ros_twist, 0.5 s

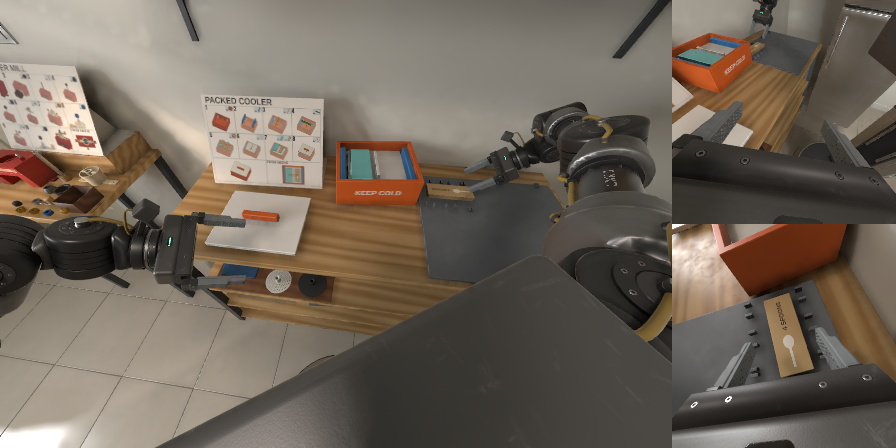R 467 -688 88, 41 56 -72, 81 -59 0, 84. L 401 50 225, -14 -89 -43, -97 21 -13, 110. Base. Camera 118 -31 599, 56 -25 -79, -41 -91 0

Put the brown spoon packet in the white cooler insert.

right_twist: {linear: {x: 0.019, y: 0.020, z: -0.021}, angular: {x: -0.01, y: -0.01, z: 0.14}}
right_gripper: {position: 0.084}
left_twist: {linear: {x: 0.000, y: 0.000, z: 0.000}, angular: {x: 0.00, y: 0.00, z: 0.00}}
left_gripper: {position: 0.110}
cmd_vel: {linear: {x: 0.000, y: 0.000}, angular: {z: 0.000}}
